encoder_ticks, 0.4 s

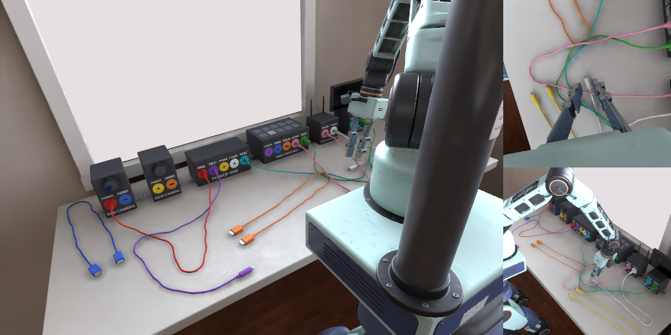R joints 53 45 15 101 0 46 -133, 405 -259 841, -2 26 -97, 100 5 0, 25. Torso joints 367. Base. Camera -208 390 1303, 79 -36 -50, -46 -88 -10
2646,2557,2220,3199,2048,2566,531,25,367,0,0,2048

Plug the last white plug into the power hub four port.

2647,2560,2221,3202,2048,2558,529,25,366,0,0,2048
